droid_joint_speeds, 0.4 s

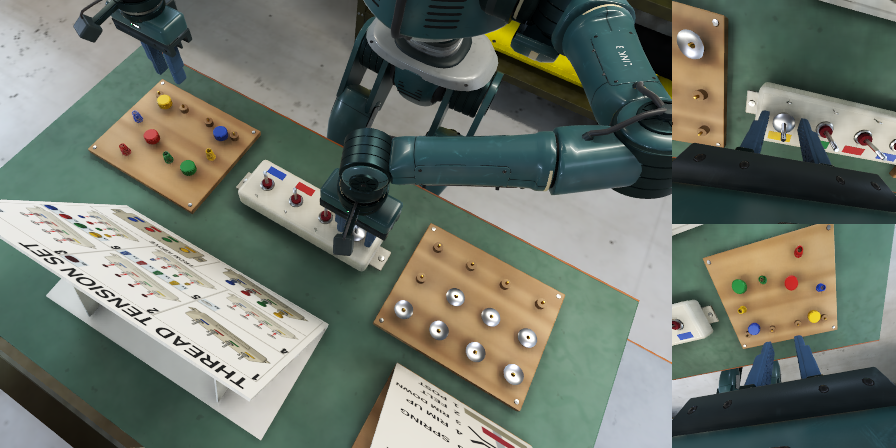R joints 122 63 -113 113 -75 90 -133, 404 -292 149, 0 0 -100, 1 -100 0, 30. L joints 103 30 -109 100 -80 77 -113, 451 109 57, -1 0 -100, 1 -100 0, 41. Torso joints 360. Base. Camera 734 225 706, -38 -21 -90, -53 85 3

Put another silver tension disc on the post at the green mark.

[0.00, 0.00, 0.00, 0.00, 0.00, 0.00, 0.00, 0.73, 0.07, 0.01, 0.05, 0.00, 0.07, 0.08, -0.01, 0.61, 0.000, 0.000, 0.000, 0.000]
